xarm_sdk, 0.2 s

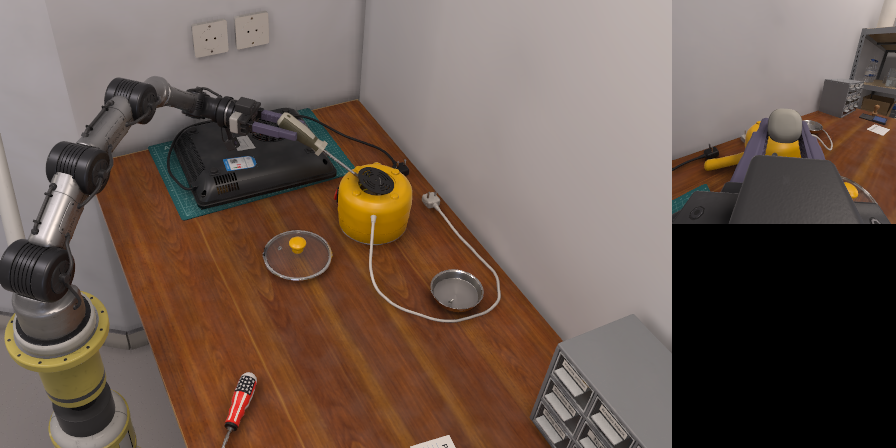R 567 262 967, 70 -71 -1, -71 -70 0, 33. Camera 56 -957 1934, 33 65 -69, 90 -42 3
arm.set_servo_cartesian([567.1, 262.0, 966.9, -174.0, -89.5, -51.4])
arm.set_gripper_position(352)

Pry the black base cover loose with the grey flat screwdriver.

arm.set_servo_cartesian([562.3, 256.3, 967.6, -167.5, -89.5, -58.0])
arm.set_gripper_position(4)
